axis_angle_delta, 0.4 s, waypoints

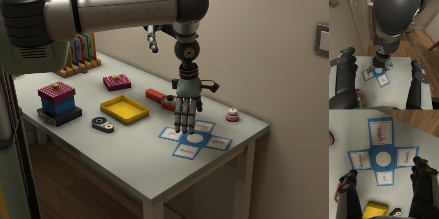R 477 48 79, 7 -5 -100, -49 -87 1, 126, tips 0 -75 145, 23 74 147, 0 74 147, -23 74 147. L 429 120 308, 43 -76 -48, -85 -52 5, 126, tips 0 76 145, 23 -74 147, 0 -74 147, -23 -74 147. Base. Camera 242 -1201 807, 10 87 -48, 99 -13 -2

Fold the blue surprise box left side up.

right position: 0.3 0.3 0.1; rotation: -0.72 -0.69 -0.03 2.7; index: 0.0 0.0 0.0; middle: 0.0 0.0 0.0; ring: 0.0 0.0 0.0
left position: 0.0 0.0 0.0; rotation: 0.60 -0.80 -0.10 0.1
base: 0.0 0.0 0.0
